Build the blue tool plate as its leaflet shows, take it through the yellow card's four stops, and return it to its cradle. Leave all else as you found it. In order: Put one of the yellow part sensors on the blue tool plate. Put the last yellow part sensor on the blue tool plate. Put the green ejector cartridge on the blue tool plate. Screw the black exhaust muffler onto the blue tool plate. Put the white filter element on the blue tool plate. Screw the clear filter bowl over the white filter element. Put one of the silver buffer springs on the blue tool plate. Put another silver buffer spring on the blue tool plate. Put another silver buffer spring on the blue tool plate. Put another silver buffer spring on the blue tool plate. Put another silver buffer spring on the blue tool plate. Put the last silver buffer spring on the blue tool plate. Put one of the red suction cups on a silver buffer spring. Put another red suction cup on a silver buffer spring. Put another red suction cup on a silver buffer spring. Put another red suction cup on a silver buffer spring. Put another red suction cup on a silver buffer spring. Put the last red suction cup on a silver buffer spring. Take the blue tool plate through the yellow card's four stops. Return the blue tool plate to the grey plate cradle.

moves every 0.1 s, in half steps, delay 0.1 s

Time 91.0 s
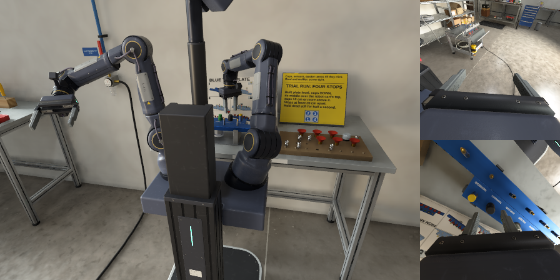C527 R529617570500600500415500448049e558535501 L370576443510541409401500489110e437525494

R609498473500474500500
R608498471500474500500
R607498473499474498500
R607500473499474498500
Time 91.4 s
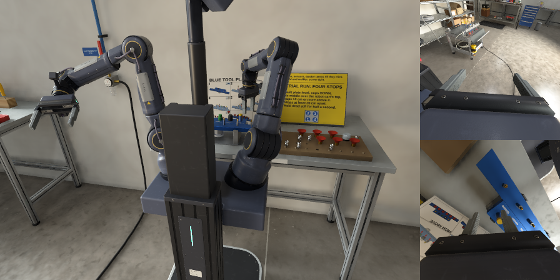C527 R552617565499600500426500433049e569533492 L370576443510541409401500489110e437525494

R609504473500474500500
R608508471502474499500
R608510471502472499500
R607512473500472500500
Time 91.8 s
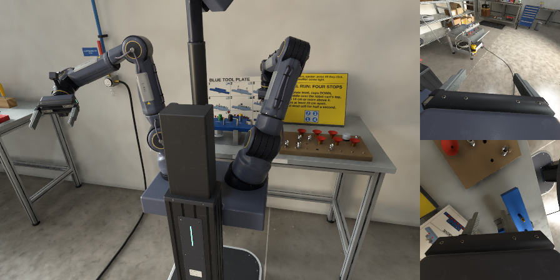C527 R574618559500600500440500420049e577533485 L370576443510541409401500489110e437525494

R608514474500474500500
R605512474499474498500
R607512473500474497500
R607514473502474499500
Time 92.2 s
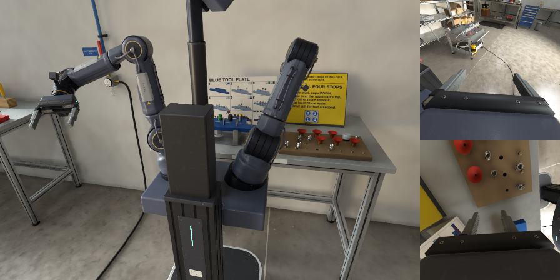C527 R596621554500600500457500410049e582534482 L370576443510541409401500489110e437525494

R607514473500474500500e521514504
R608514471500472500500
R607512473500472500500
R605512474502474499500
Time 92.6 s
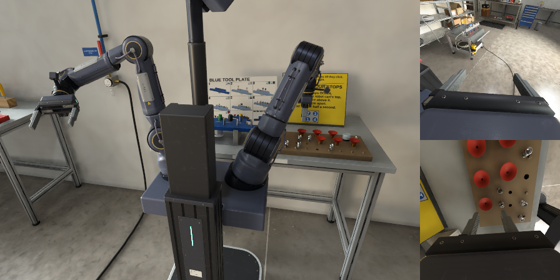C527 R619624548500600500475500403049e588537482 L370576443510541409401500489110e437525494

R608514474500472497500
R607514473499472498500
R604512472500474500500
R607512473500474500500
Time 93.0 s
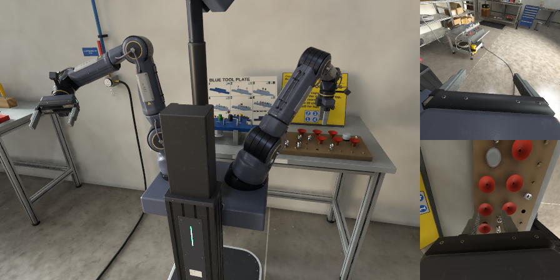C527 R641627543500600500495500400049e595543484 L370576443510541409401500489110e437525494

R607512473502474499500
R594516476502474499500
R572520480502474499500
R545522489499478498500
